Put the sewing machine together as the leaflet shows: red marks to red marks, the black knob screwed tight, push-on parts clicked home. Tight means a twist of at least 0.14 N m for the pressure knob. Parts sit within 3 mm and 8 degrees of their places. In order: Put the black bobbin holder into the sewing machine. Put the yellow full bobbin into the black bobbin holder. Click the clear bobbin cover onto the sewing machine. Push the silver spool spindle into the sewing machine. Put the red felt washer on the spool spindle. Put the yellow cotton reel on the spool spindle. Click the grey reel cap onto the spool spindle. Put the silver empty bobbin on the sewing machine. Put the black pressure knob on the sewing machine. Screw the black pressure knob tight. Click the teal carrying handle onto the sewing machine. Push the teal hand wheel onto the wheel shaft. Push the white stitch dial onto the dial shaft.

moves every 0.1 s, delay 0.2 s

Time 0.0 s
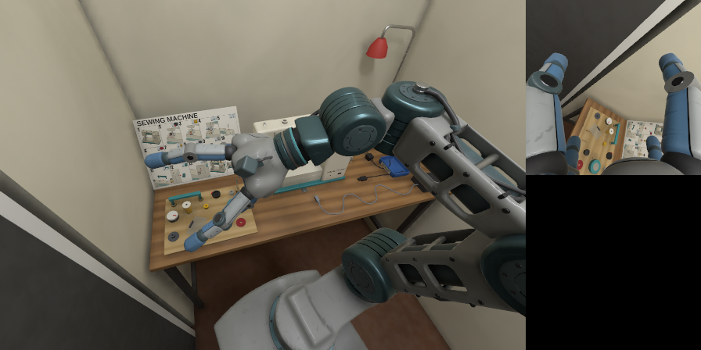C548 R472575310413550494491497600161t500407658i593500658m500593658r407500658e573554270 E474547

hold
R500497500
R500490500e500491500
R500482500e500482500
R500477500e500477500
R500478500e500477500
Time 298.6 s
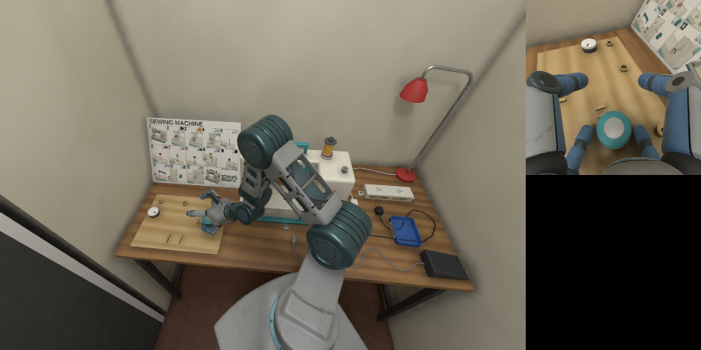C548 R441686371426557536567558546100t500440657i559500657m500559657r441500657e501578347 E474547

R500500500
Rt500506500i494500500m500494500r506500500
Rt500502500i497500500m500497500r502500500
Rt500507499i489500499m500489499r511500499
Rt500505500i495500500m500495500r505500500
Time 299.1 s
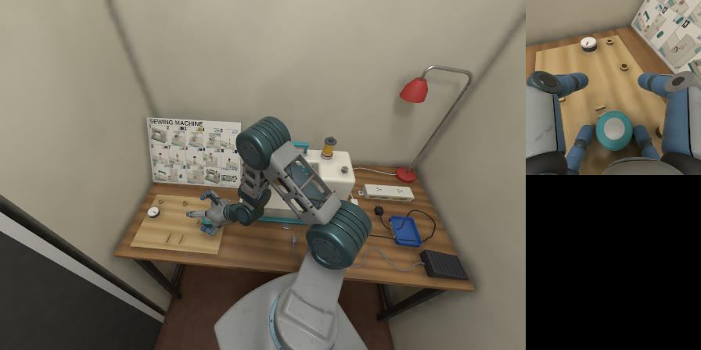C548 R441687372426557536567558546098t500442657i558500657m500559657r441500657e500579348 E474547

Rt500505500i495500500m500495500r505500500
Rt500504501i496500501m500502501r499500501
Rt500502500i497500500m500496500r504500500
Rt500507499i489500498m500487498r513500498
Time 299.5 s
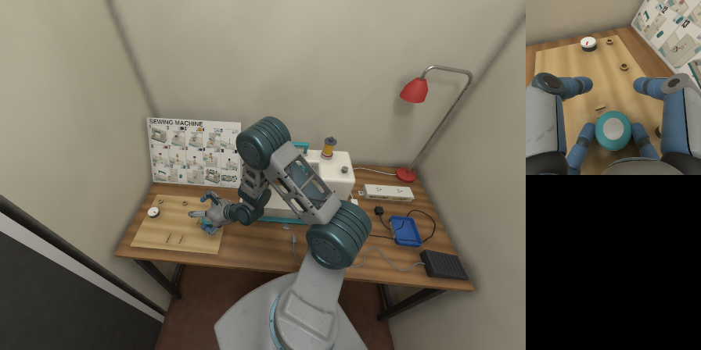C548 R441687372426557536567558546085t500449657i550500657m500553657r447500657e500579348 E474547

Rt500512497i481500495m500477495r523500495
Rt500512497i480500494m500476494r524500494
Rt500496501i508500502m500497500r503500500
Rt500491503m500497500
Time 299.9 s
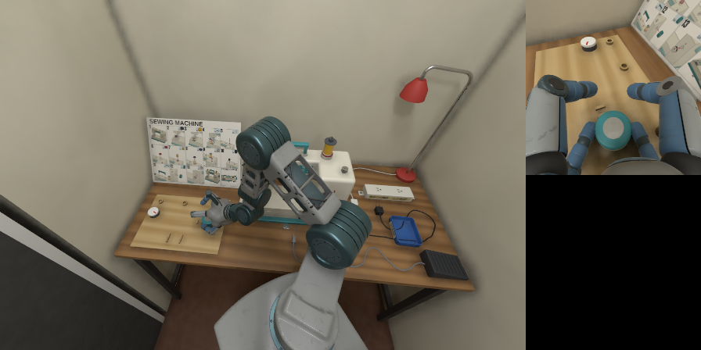C548 R441687372426557536567558546072t500459655i536500654m500550657r450500657e500579348 E474547

R500501500m500496500r504500500
Rm500494500
R500502500m500493500r506500500
Rm500492500r507500500
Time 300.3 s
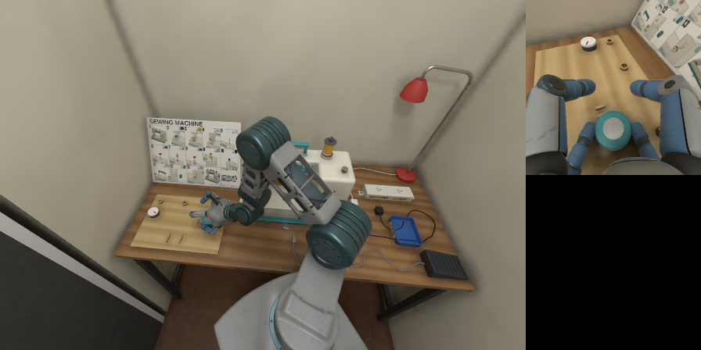C548 R441688372426557536567558546080t500453658i546500657m500552658r449500658e500580348 E474547

R499502500
Rm500491499r508500499
R499502500r508500499
Rm500490499r509500499
hold
Rm500489498r510500498
Rm500488498
Rr511500498
Rm500487498
hold
Rm500486497r512500498
R499501500
R500496500m500485497r513500498
R500491500
R500486501r514500497
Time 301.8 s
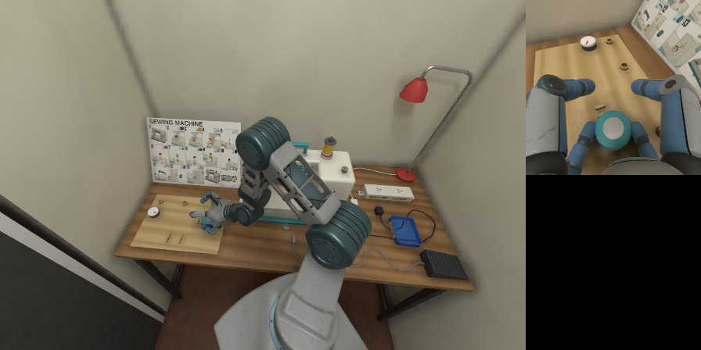C548 R441688372426558535567558546079t500452658i547500657m500550658r450500658e499580348 E474547

R500485501m500484497r515500497
R500490501
R500496500m500483497r516500497
Rm500483496
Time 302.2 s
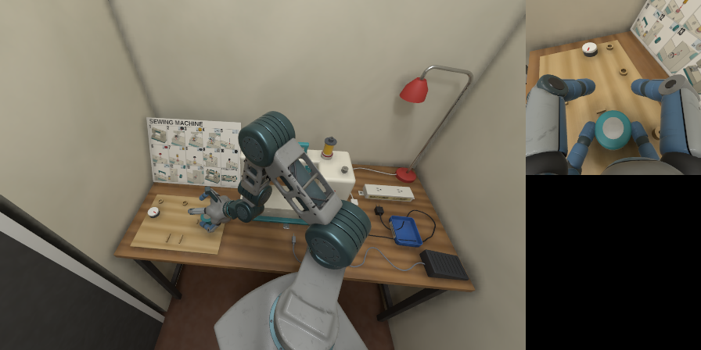C548 R441682372426557535567558546079t500452658i547500657m500550658r450500658e501575346 E474547

Rm500482496r517500496
R500498500500499500500
R502486501501498498500m500482496r518500496
R505472501502497496500
R510457501503493492500m500481496r519500496e539460472
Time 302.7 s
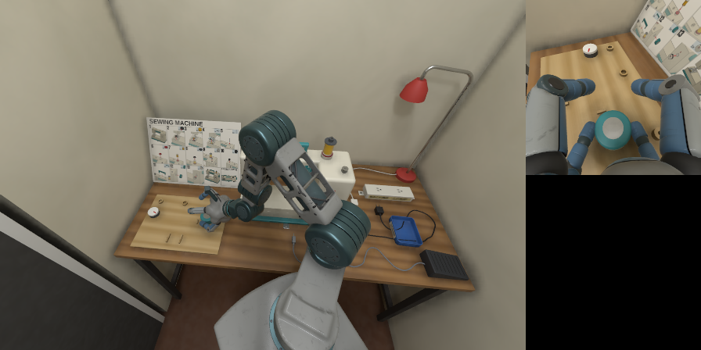C548 R441681372426558535567558547078t500452658i547500657m500550658r450500658e504572345 E474547

R515446501505490488500e555458459
R523440502507486485500r520500496
R528441502507483482500m500480495r521500495
R532445504507480479500
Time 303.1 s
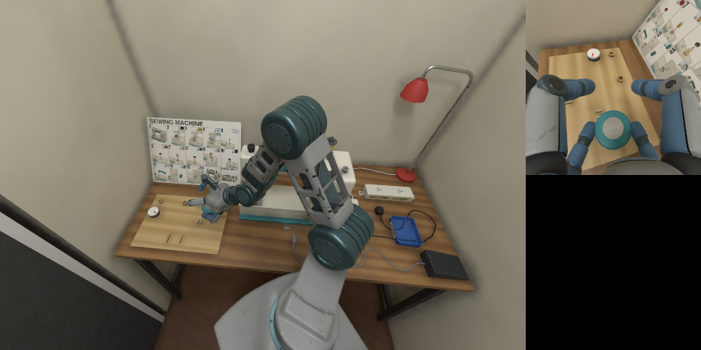C548 R446662372431565531568545558078t500452658i547500657m500550658r450500658e523555330 E474547

R536447503508478478500m500479495
R541450502509476479500r522500495
R544453502510474480500m500479495
R547456502512473481500r523500495
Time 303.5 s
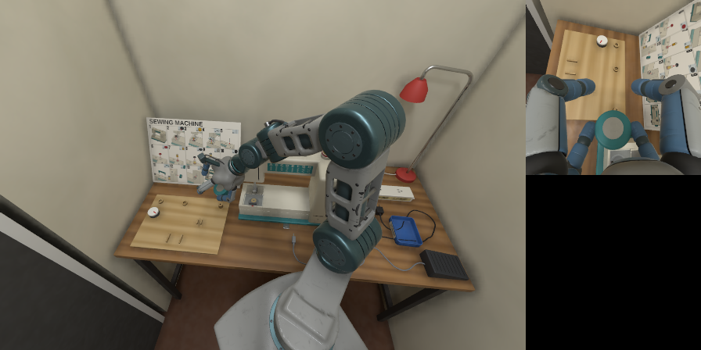C548 R461640373445581521557518580078t500452658i547500657m500549658r450500658e541549315 E474547

R548459501513473483500m500478495r523500494
R551463500514472485500r524500494
R554466500515471486500
R556469500516470487500m500477494
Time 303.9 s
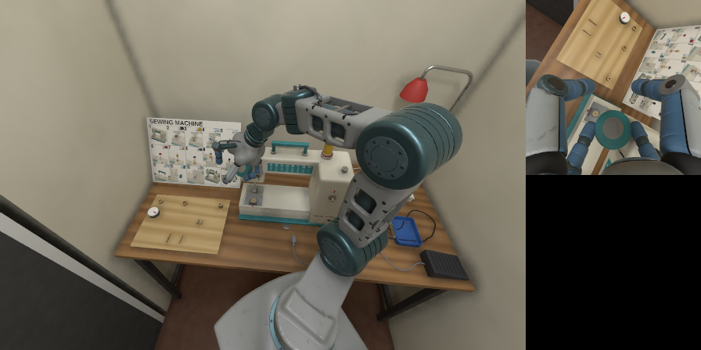C548 R478624373458589518528494596078t500452658i547500657m500549658r450500658e549548307 E474547

R557473499516470487500r525500494
R559477498517470487500r525500493
R561479498517469487500m500476494r526500493
R562483497517469487500e509500474
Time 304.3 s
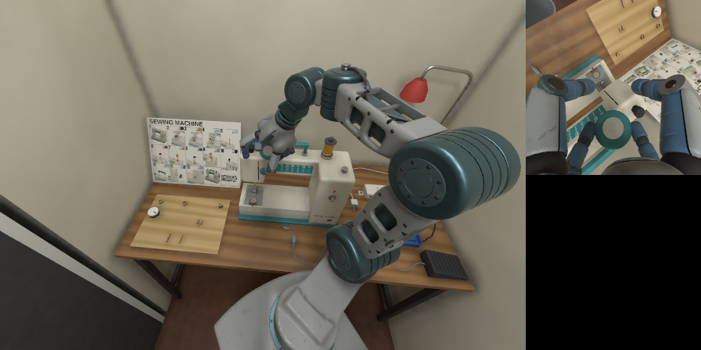C548 R502611373466591523483470594078t500452658i547500657m500549658r450500658e556549295 E474547

R563487498517469487500r526500493
R564491497517468487500m500475494r527500493
R564495497517468488500
R564500497517469488500m500474493
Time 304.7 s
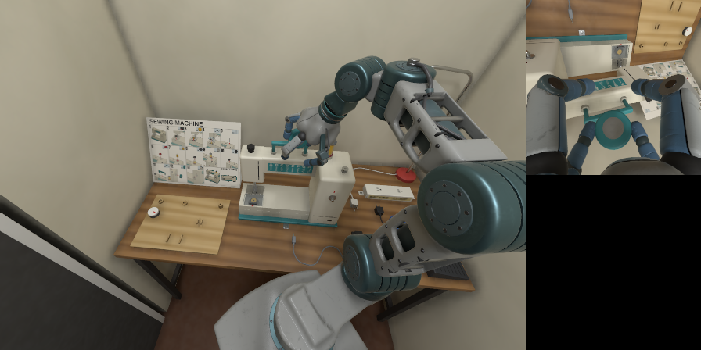C547 R528603372470590532439456566078t500452658i547500657m500549658r450500658e560549283 E474547

R564504497517469489500r528500492
R563510497517469490500
R563515498518469491500
R561521499518470492500m500473493r529500492
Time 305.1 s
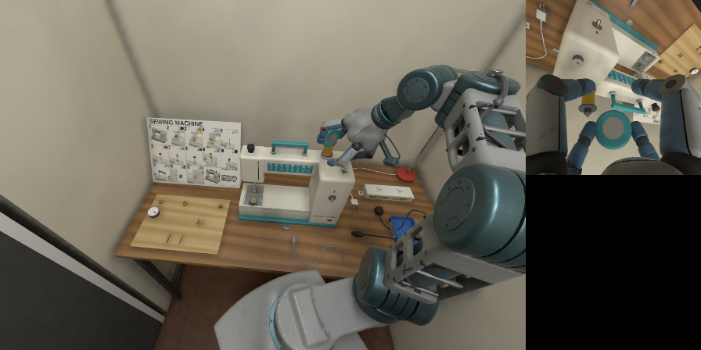C547 R555603371468586540411458519078t500452658i547500657m500549658r451500658e562548281 E474547

R558527500518471492500
R554535503518472492500
R549541506517473493500m500472492
R540547510516476493500r530500491e549529521
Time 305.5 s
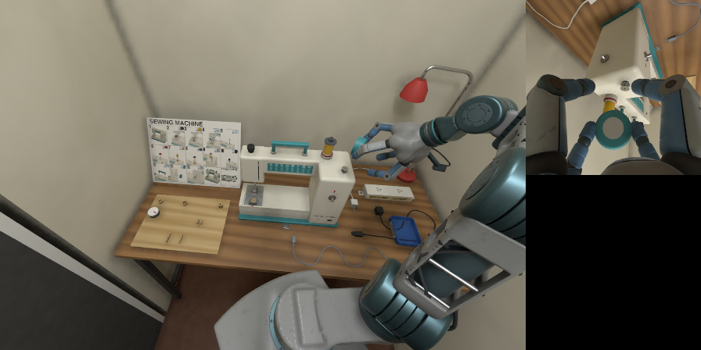C548 R581611370458579545410471468078t500452658i547500657m500549658r451500658e576550287 E474547

R530551515515479493500
R517551519512485494500m500471492
R506547522508491496500r531500491
R496536519504495498500
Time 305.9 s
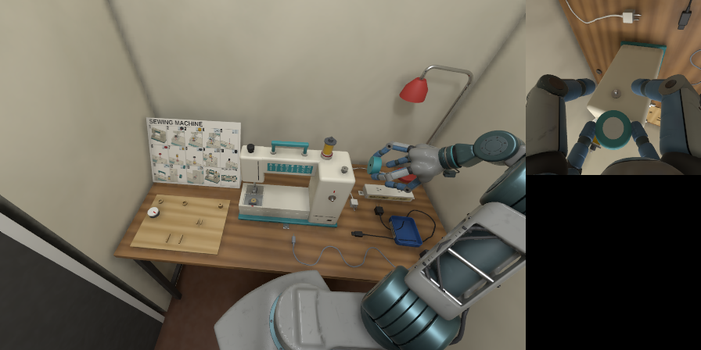C547 R598630374449573546427491432078t500452658i547500657m500549658r451500658e596562297 E474547

R489524515m500470492
R485517512
R485513510m500470491r532500490
R491507506m500469491
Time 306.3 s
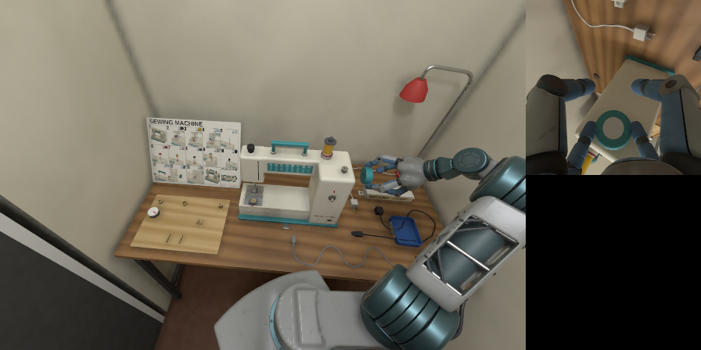C548 R597647382446571546434499425078t500452658i547500657m500549658r451500658e601570305 E474547

R496502502
hold
Rm500468491r533500490
hold
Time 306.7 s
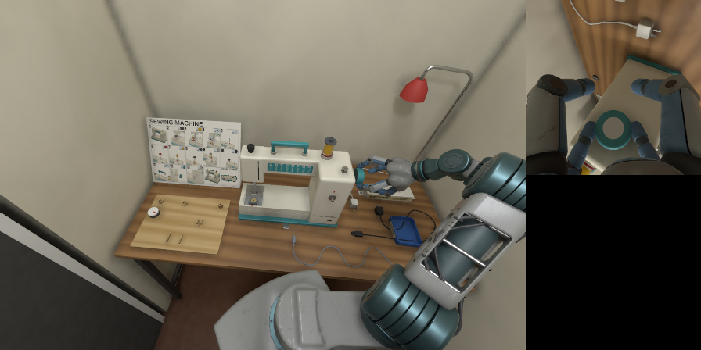C548 R594650384447571546434499425078t500452658i547500657m500549658r451500658e600570306 E474547

Rm500468490
R499499501500499500500m500467490r533500489
R498499502500498501500r534500489
R496499503
R495500502m500466490
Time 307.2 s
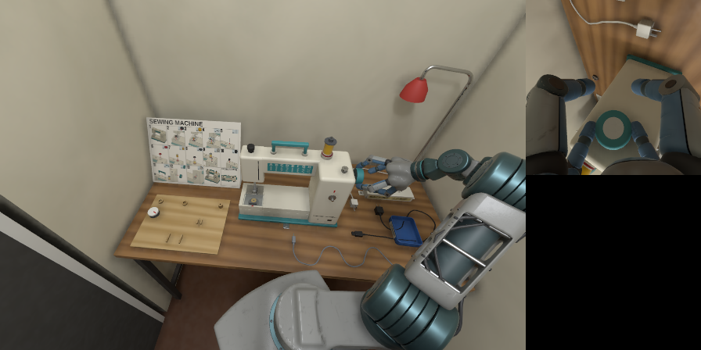C547 R594650384447571546434499425078t500452658i547500657m500549658r451500658e600570307 E474547

R494500500
R494500500m500466489r535500489
R496499500
Rm500465489r535500488
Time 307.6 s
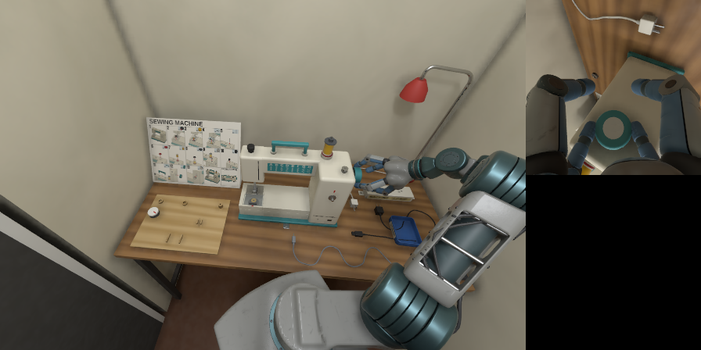C548 R591650385446571545435498424078t500452658i547500657m500549658r451500658e599570308 E474547

hold
hold
R496500500r536500488e500495501
R493500501m500464488
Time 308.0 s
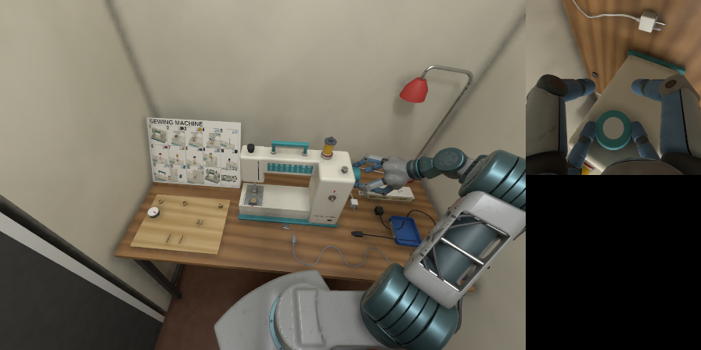C548 R591649385446571545435498424078t500452658i547500657m500549658r451500658e599569307 E474547

R492500501
R494500500
R495499500m500463488
R494500501r537500487
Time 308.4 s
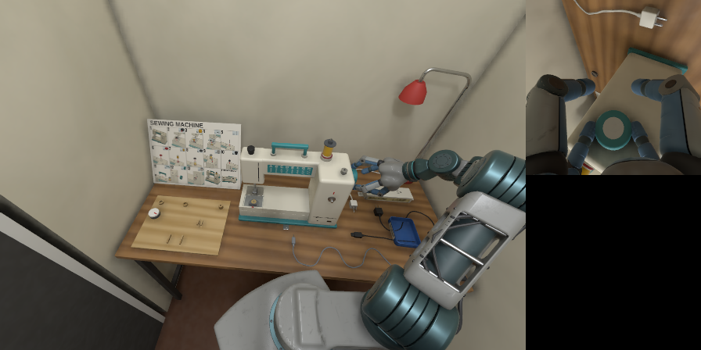C548 R589652385446571546435498424078t500452658i547500657m500549658r451500658e598570308 E474547

R494500500
Rm500463487
R494500501
Rm500462487
Rr538500487
R496500501
R498500500r538500486
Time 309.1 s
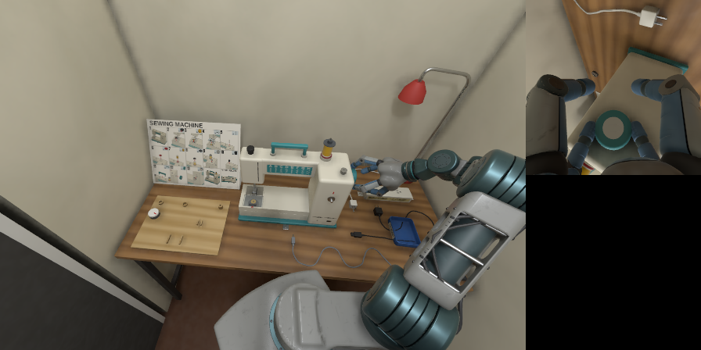C547 R588651386446570546434498425078t500452658i547500657m500549658r451500658e598569308 E474547

R500500500
R501500500r539500486
R502500500m500461486
hold
hold
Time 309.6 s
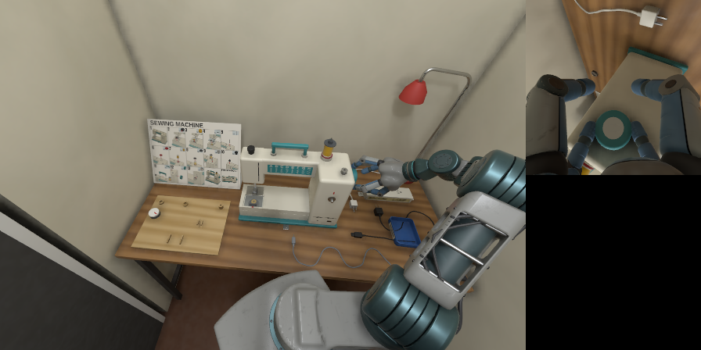C548 R589651385445570545435498424078t500452658i547500657m500549658r451500658e598570308 E474547

R500500500
Rt500494500i506500500m500466488r534500488
Rt500491500i509500500m500470490r530500490
R500500500m500471491r529500490
Rm500472491r528500491
Rm500473491r527500491
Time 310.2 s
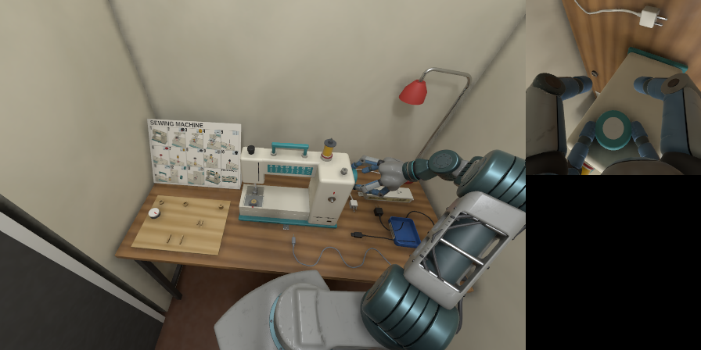C548 R589651385446571545435498424085t500446658i553500658m500549658r451500658e598569308 E474547

Rm500475492r525500492
R500499500m500476493r524500492
Rm500477493r523500493
Rm500478494r522500494
Rm500479494r520500494
Rm500480495r519500495
Rm500482495r518500495
Rm500483496r516500496
Rm500484496r515500496
Rm500485497r514500497
Rm500486497r513500497
Rm500487497r511500498
Rm500488498r510500498
Rt500496500i505500500m500493499r505500499
R501499499t500495500m500496499r502500499
R502499499i505500500m500498499r500500499
R503499499m500500499r498500500
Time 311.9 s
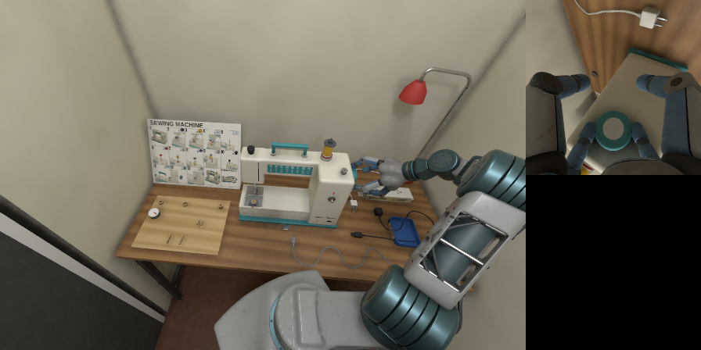C548 R589652385446571545435499424091t500441658i558500657m500551657r450500657e598569308 E474547

R503499499i501500500m500501500r497500501
Rm500503500r496500501
R501500500m500504501r495500501
Rm500506501r494500500
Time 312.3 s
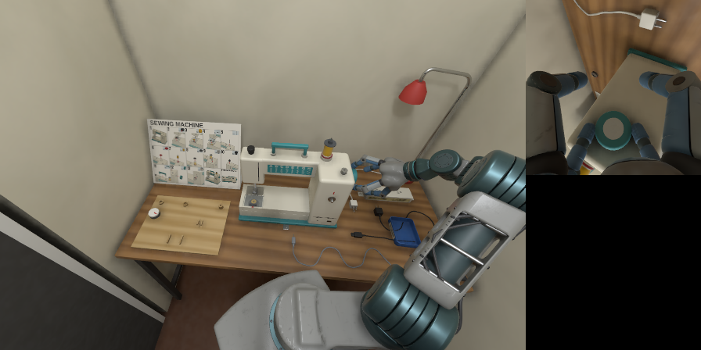C548 R589651385446571545435499424095t500439658i561500657m500553657r447500657e599570308 E474547

Rm500506501r495500500
Rm500505500r496500500
hold
hold
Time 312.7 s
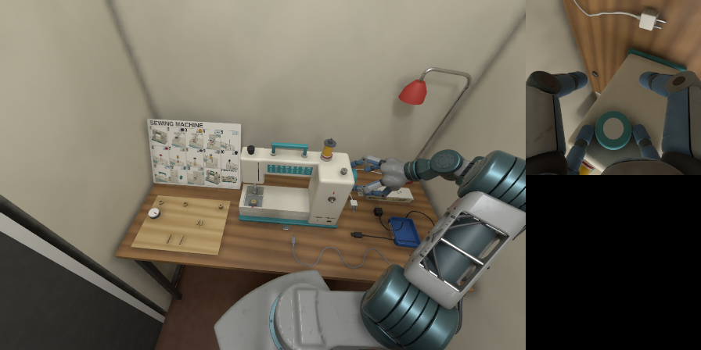C548 R590651385446571545435498424101t500439658i561500657m500558658r441500657e599570308 E474547

hold
R512496497
R523489494
R523477492
R514465493t500506500i494500500m500494500r506500500
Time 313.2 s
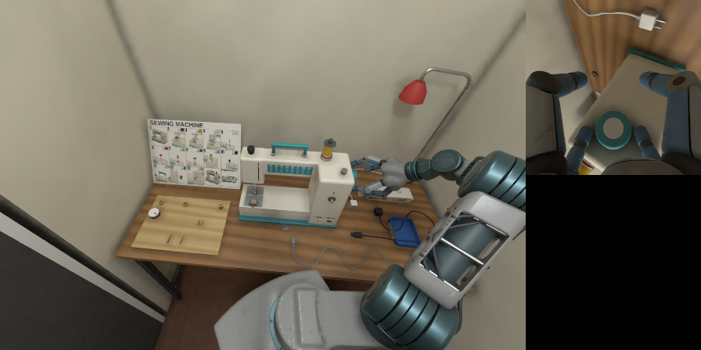C548 R592651385446571545435499424104t500439658i561500657m500561657r439500658e600570307 E474547

R501451496500500499500t500512500i488500500m500488500r512500500
R489442498500501499500t500512500i488500500m500488500r512500500
R473443501500502497500t500512500i488500500m500488500r512500500
R459449504499502495500t500512500i488500500m500488500r512500500
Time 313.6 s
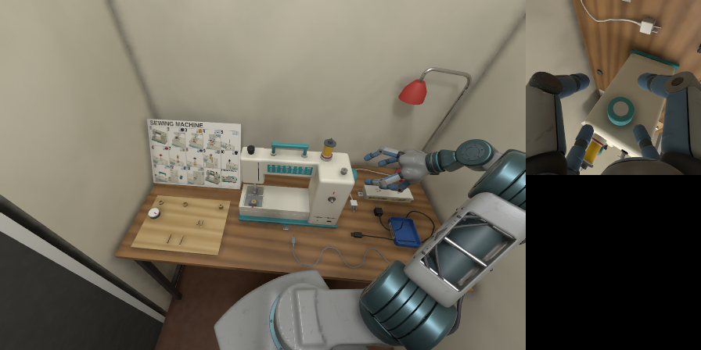C548 R598637382446571546434499425093t500445658i556500658m500556658r444500658e600567304 E474547

R448457505499503493500t500507500i492500500m500492500r508500500
R443464505499504493500t500505498i492500498m500492498r508500498
R440470504498503493500t500503500i495500500m500496500r505500500
R438475505498503493500t500505499i494500499m500494499r507500499
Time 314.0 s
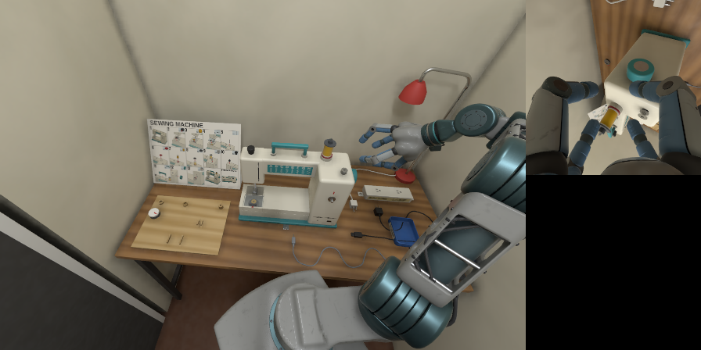C548 R583615383454575547431503427064t500459658i542500658m500542658r458500658e584555298 E474547

R436480505499502494500t500510497i487500496m500487496r514500496
R435484503499502496500t500502500i497500500m500497500r503500500
R435487503498502497500t500497502i503500502m500503502r496500502
R434491503497502498500t500495502r493500502e490501497
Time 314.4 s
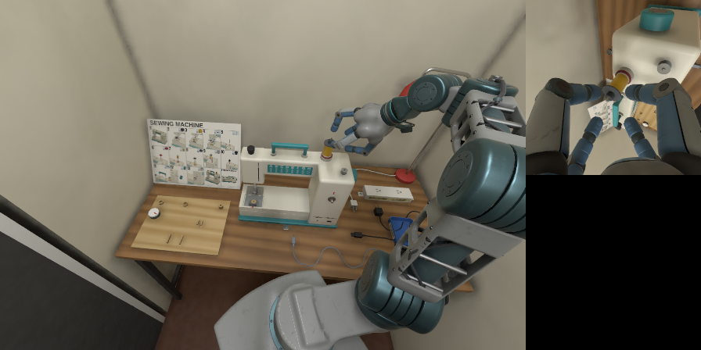C548 R557604386463580547429508430050t500466656i534500656m500534656r467500656e567549290 E474547

R433494502497501500500i504500501m500504501
R434496501497501503500
R434500502497501505500
R434504501496500505500
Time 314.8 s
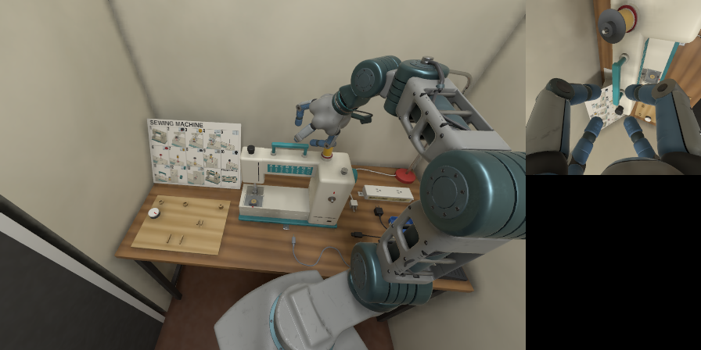C547 R529600387467583545427508432055t500463657i536500658m500537658r463500657e561548288 E474547

R435506500496500506500
R435508500496500507500
R435511500495500508500
R436514499494499508500
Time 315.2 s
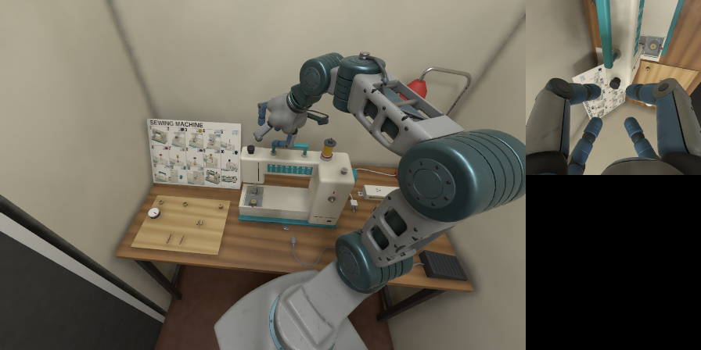C547 R501601387461583541426498433056t500463657i537500657m500537657r463500657e557548296 E474547

R437516499494499509500
R437518499494500509500
R438521498494500508500
R439524498493500507500
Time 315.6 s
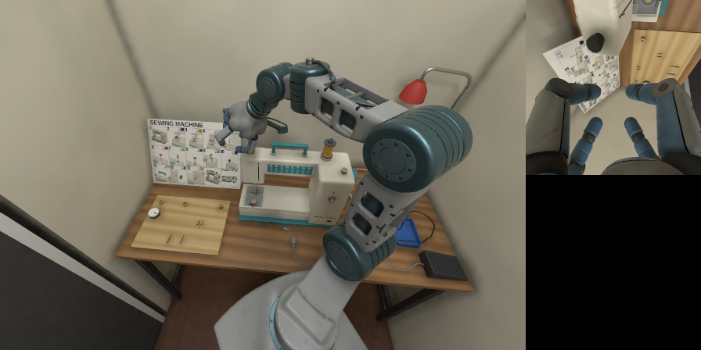C548 R473607387452581533427484433056t500463657i537500657m500537657r463500657e549548308 E474547

R440527497493500506500
R441529497493501506500
R442531497492501505500e462514528
R444534497492501503500
